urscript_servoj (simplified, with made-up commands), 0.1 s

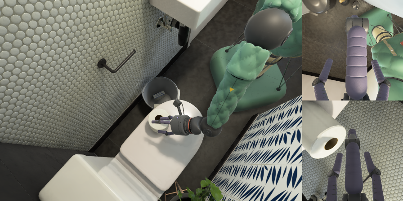R joints 51 55 26 53 -99 55 -10, 340 -778 650, -32 -74 -59, 68 -61 40, 58. L joints -8 4 16 110 -24 56 23, 430 180 994, 0 0 -100, 0 -100 0, 102. Torso joints 161. Camera 493 -793 1460, -32 0 -95, 21 98 -7
right: servoj([0.8983, 0.9633, 0.4535, 0.9225, -1.7350, 0.9602, -0.1759])
right: rq_move(110)
left: servoj([-0.1428, 0.0704, 0.2727, 1.9244, -0.4247, 0.9694, 0.4017])
left: rq_move(0)
set_torso([0.161])

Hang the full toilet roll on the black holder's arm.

right: servoj([0.9008, 0.9715, 0.4517, 0.9158, -1.7375, 0.9577, -0.1751])
